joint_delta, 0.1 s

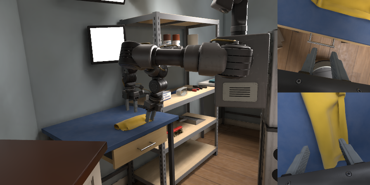R joints 96 2 -117 51 -72 21 73, 652 -126 875, 0 0 -100, -93 37 0, 66. L joints 97 2 -110 110 -68 -20 -5, 481 -1 863, 32 -12 -94, -36 -93 0, 30. Torso joints 698. Base. Camera 72 1023 1234, 41 -89 -19, -91 -40 -6

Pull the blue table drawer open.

R500500501501500499501500 L496500497496503496496500 B500500500
